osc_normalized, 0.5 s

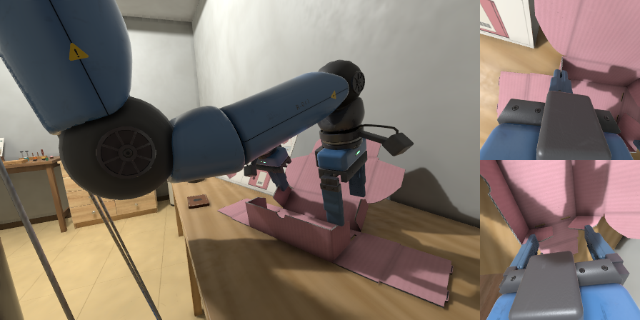R 525 -166 93, 22 7 -97, 93 28 23, 93. L 530 55 75, 48 13 -87, 29 -96 1, 2. Base. Camera 178 -442 264, 41 90 -18, 90 -42 -7

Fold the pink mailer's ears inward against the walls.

[0.021, 0.006, -0.031, -0.051, 0.163, 0.001, -1.00, -0.148, -0.041, -0.033, 0.170, -0.555, 0.001, 1.00, 0.000, 0.000, 0.000]
